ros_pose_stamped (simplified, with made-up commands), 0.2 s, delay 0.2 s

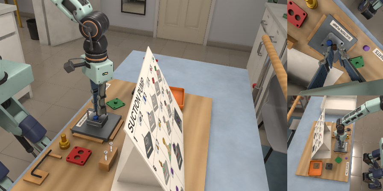R 480 9 88, 0 1 -100, -82 57 1, 15. Base. Camera 778 -587 569, -20 82 -54, 96 27 6
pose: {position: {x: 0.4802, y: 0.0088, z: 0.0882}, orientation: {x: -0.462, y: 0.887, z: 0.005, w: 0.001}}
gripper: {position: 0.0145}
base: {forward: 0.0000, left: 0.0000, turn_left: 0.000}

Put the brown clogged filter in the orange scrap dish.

pose: {position: {x: 0.4817, y: 0.0118, z: 0.1317}, orientation: {x: -0.462, y: 0.887, z: 0.005, w: 0.002}}
gripper: {position: 0.0078}
